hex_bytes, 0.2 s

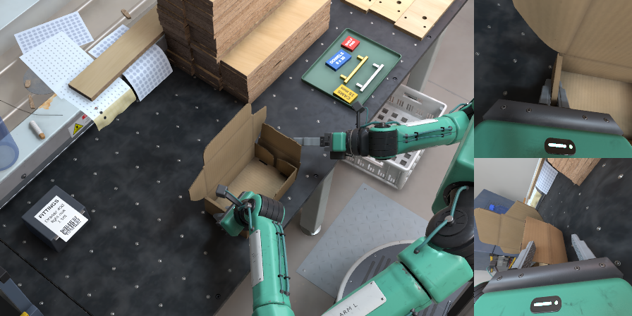R 149 1356 926, -92 31 23, 39 76 52, 76. L -67 1417 744, -51 77 38, 60 0 80, 9. Base. Camera 2308, -2 84 54, 100 2 0

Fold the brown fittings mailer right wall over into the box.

80F7F18477FE785800443800800800800800800FFF800800800
